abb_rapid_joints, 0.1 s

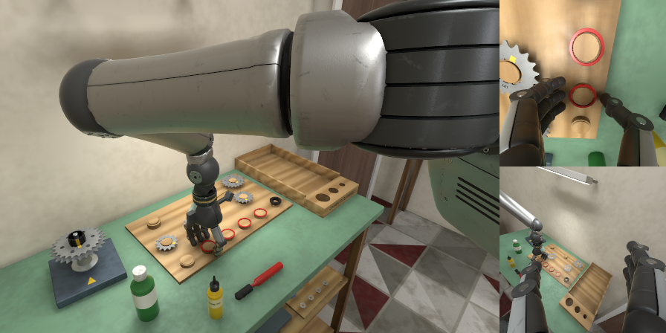R joints 41 52 -4 133 -66 2 165, 512 -112 537, 51 81 -28, 85 -43 31, 126, tips 0 -75 145, 23 74 147, 0 74 147, -23 74 147. L joints 77 55 -112 91 -58 -8 154, 482 365 29, 0 -1 -100, -87 -49 0, 53, tips 0 36 145, 23 -34 147, 0 -34 147, -23 -34 146. Torso joints 857. Base. Camera -116 427 603, 84 -24 -49, -27 -96 2
T_ROB_R: MoveAbsJ [40.6,51.5,-4.0,133.3,-66.2,1.5,164.7], vmax, fine, tool0;
T_ROB_R: g_MoveTo 126.1;
T_ROB_R: Set_thumb [0.0,-75.3,145.1];
T_ROB_R: Set_index [23.0,73.6,146.7];
T_ROB_R: Set_middle [0.0,73.6,146.7];
T_ROB_R: Set_ring [-23.0,73.6,146.7];
T_ROB_L: MoveAbsJ [77.3,55.2,-111.6,91.5,-57.5,-8.0,154.4], vmax, fine, tool0;
T_ROB_L: g_MoveTo 52.5;
T_ROB_L: Set_thumb [0.0,35.8,144.6];
T_ROB_L: Set_index [23.0,-34.4,146.6];
T_ROB_L: Set_middle [0.0,-34.5,146.6];
T_ROB_L: Set_ring [-23.0,-34.4,146.4];
Set_torso [857.2];
Set_base [0.0,0.0,0.0];

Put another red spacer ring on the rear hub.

T_ROB_L: MoveAbsJ [77.3,55.3,-111.6,91.5,-57.5,-8.0,154.4], vmax, fine, tool0;
T_ROB_L: g_MoveTo 51.8;
T_ROB_L: Set_thumb [0.0,34.3,144.6];
T_ROB_L: Set_index [23.0,-32.5,146.6];
T_ROB_L: Set_middle [0.0,-33.1,146.6];
T_ROB_L: Set_ring [-23.0,-33.1,146.5];
Set_base [0.1,0.1,0.0];
